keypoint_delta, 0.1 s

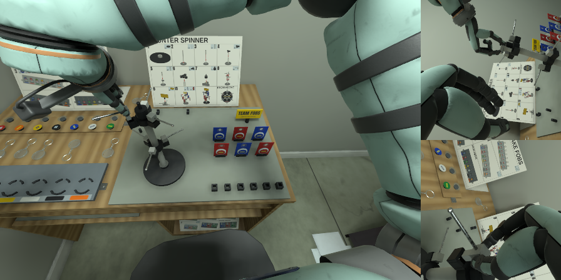R -185 244 275, 18 98 11, -53 0 85, 4, tips 15 28 105, 15 51 106, 6 38 52. L -410 240 151, 10 80 59, -78 43 -45, 14, tips 12 -26 105, 20 -53 106, 6 -53 105. Base. Head -10 48. Camera 551, 1 79 61, 100 -2 0

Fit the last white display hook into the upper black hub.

R501501500497500505502499498t502517494i501483493m500500501 L500500500t500500500i500500500m500500500 B500500500
